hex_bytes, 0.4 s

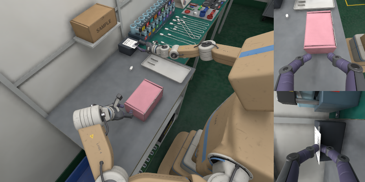R -55 769 964, -82 17 55, 14 98 -10, 0, tips 0 -7 145, 0 5 146. L -99 673 374, 35 76 54, 82 2 -56, 36, tips 0 27 146, 0 -26 147. Base. Camera 1644, -6 81 58, 100 7 0

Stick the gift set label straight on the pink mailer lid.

8037D77F1800800800FF48008008008008008008007FC802800800800B65800800800800800800800800800
